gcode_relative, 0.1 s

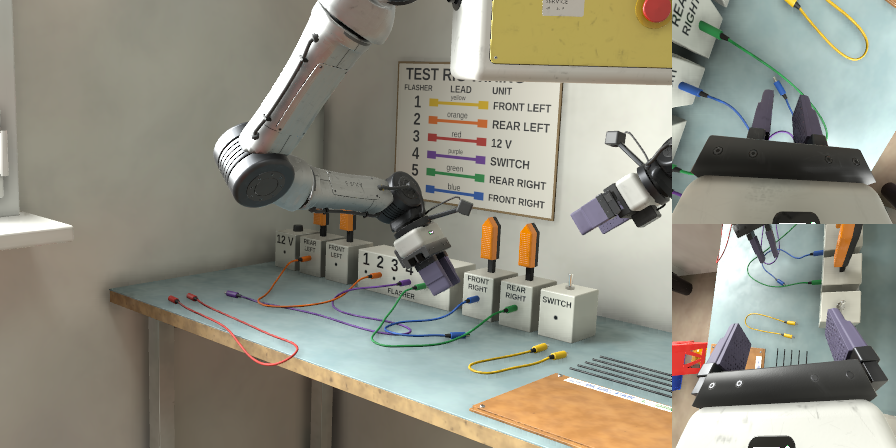R 239 -119 227, 41 68 -61, 80 -59 -12, 94. L 338 103 96, -31 -50 -81, -85 52 0, 27. Base. Camera -1182 351 456, 99 -4 -17, -3 -100 2

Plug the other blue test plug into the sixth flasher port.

T2 G91 G1 X-2.7 Y1.6 Z-0.1 A-2.4 B1.2 C6.4 S26.6
